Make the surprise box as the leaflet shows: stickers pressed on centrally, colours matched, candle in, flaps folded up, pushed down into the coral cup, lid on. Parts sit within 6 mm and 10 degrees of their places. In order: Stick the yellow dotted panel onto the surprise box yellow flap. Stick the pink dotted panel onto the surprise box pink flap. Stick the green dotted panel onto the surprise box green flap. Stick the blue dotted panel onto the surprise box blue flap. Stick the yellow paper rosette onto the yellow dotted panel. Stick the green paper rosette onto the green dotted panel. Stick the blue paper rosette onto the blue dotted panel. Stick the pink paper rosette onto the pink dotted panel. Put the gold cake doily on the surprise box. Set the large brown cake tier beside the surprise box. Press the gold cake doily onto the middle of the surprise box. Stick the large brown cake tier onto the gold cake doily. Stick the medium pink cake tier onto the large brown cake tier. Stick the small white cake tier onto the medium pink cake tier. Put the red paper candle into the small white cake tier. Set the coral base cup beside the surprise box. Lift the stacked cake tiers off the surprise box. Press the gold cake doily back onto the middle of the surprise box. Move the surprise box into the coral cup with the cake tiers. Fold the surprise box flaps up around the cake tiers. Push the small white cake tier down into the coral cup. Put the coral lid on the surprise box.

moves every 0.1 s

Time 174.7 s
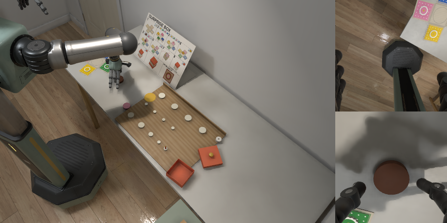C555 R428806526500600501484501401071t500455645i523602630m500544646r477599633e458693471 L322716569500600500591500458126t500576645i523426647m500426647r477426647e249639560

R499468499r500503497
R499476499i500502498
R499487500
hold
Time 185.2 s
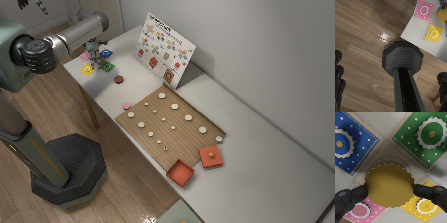C555 R388808568500600499519499402057t500461635i523591638m500535632r477592637e421699514 L322716569500600500591500458126t500576645i523426647m500426647r477426647e249639560

R499502499
R500499498501500500500
hold
R501499499
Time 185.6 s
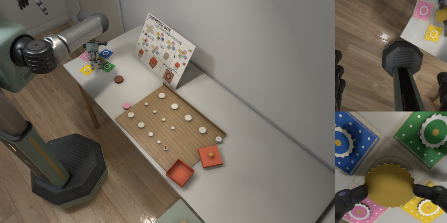C555 R387808568500600500519500402057t500461635i523591638m500535632r477592637e421700514 L322716569500600500591500458126t500576645i523426647m500426647r477426647e249639560

R501501499
R501506498499500500500
R500511497498500500500
R499512498
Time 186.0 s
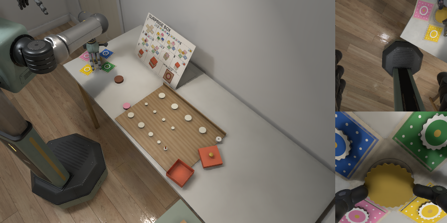C555 R387811568500600498519498402057t500461635i523591638m500535632r477592637e419701514 L322716569500600500591500458126t500576645i523426647m500426647r477426647e249639560

R500510499
R500509499
R500507498500500500500
R500509497
